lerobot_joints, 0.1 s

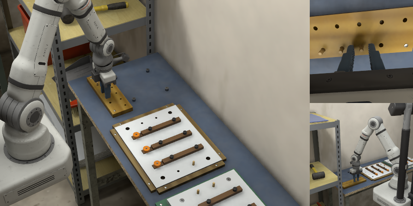R joints -22 28 129 0 23 26, 429 149 40, 0 0 -100, -8 -100 0, 26. Torso joints 544. Base. Camera -238 -1203 1344, 41 62 -67, 84 -55 0
{"j1.pos": -21.9, "j2.pos": 27.8, "j3.pos": 129.5, "j4.pos": 0.4, "j5.pos": 22.8, "j6.pos": 26.3, "grip.pos": 24, "t1.pos": 543.7, "forward.pos": 0.0, "left.pos": 0.0, "turn_left.pos": 0.0}

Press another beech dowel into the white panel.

{"j1.pos": -22.0, "j2.pos": 28.7, "j3.pos": 129.5, "j4.pos": 0.4, "j5.pos": 21.8, "j6.pos": 26.4, "grip.pos": 24, "t1.pos": 543.8, "forward.pos": 0.1, "left.pos": 0.0, "turn_left.pos": 0.0}
